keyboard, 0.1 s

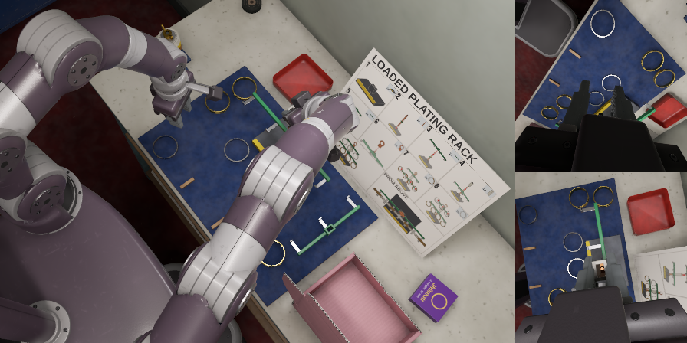R 84 1139 539, -31 86 42, 79 -1 61, 16. L -159 1137 536, 1 100 0, 39 0 92, 32. Base. Camera 1387, 1 94 34, 100 -1 0

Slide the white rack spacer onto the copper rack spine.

R> f13 x16
